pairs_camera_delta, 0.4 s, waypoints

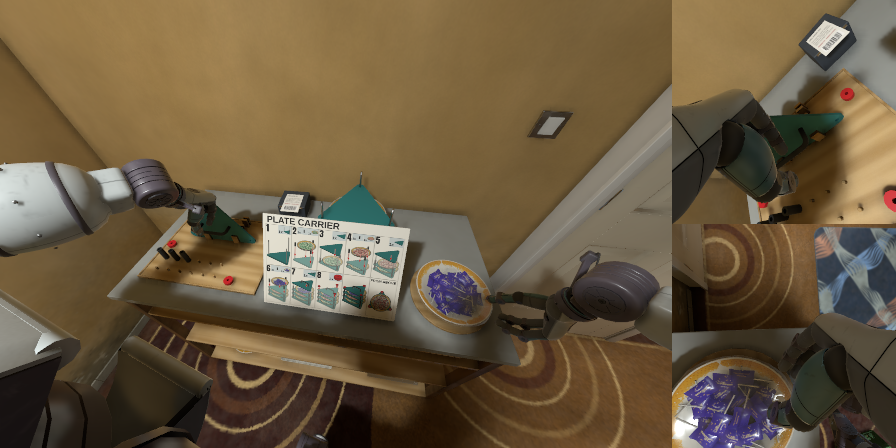R 446 233 608, -51 14 85, 52 84 16, 48, tips 21 24 153, 30 92 155, 6 93 155. L -424 5 720, -26 72 65, -14 63 -76, 15, tips 22 -33 153, 23 -82 155, 9 -54 93. Base. Head 22 46. Camera 710, 0 -70 -72

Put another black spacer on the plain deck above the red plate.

R: position x=+0 y=+0 z=+0 grip=-1 thumb thumb_x=+0 thumb_y=+0 thumb_z=+0 middle middle_x=+0 middle_y=+0 middle_z=+0 | L: position x=-85 y=+52 z=+40 rotation rx=+8.2 ry=+9.0 rz=+22.0 grip=+1 thumb thumb_x=+0 thumb_y=+0 thumb_z=-1 index index_x=+0 index_y=-1 index_z=+0 middle middle_x=+0 middle_y=+0 middle_z=+0 | base forward=+0 left=+0 turn_left=+0.0
